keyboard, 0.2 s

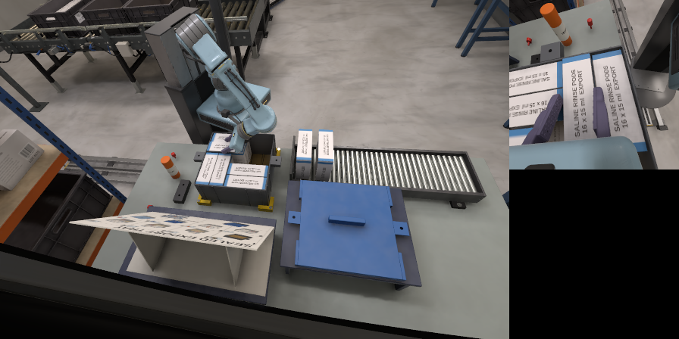R -185 671 640, -79 60 14, 16 -2 99, 48. Base. Camera 813, -9 80 59, 99 12 0

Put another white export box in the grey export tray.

> f1 z13
